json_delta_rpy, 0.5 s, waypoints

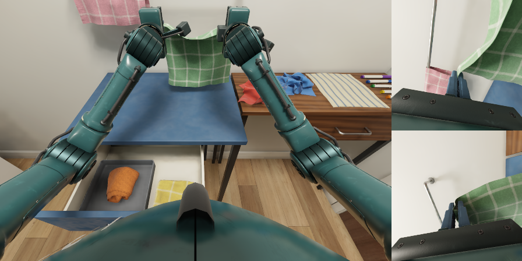R 678 -103 437, 100 0 -7, -7 1 -100, 8. L 680 107 438, 100 -1 -6, -6 -1 -100, 2. Base. Head 0 48. Camera 108 0 591, 67 0 -74, 0 -100 0

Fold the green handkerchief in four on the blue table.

{"right": {"position": {"x": -54.3, "y": -1.6, "z": 5.1}, "rotation": {"roll": -0.3, "pitch": 14.6, "yaw": 0.0}, "grip": 0.05}, "left": {"position": {"x": -53.5, "y": 2.3, "z": 7.1}, "rotation": {"roll": 0.0, "pitch": 14.9, "yaw": 0.0}, "grip": 0.00}, "base": {"forward": 0.0, "left": 0.1, "turn_left": 0.0}, "head": {"pan": 0.0, "tilt": -0.1}}
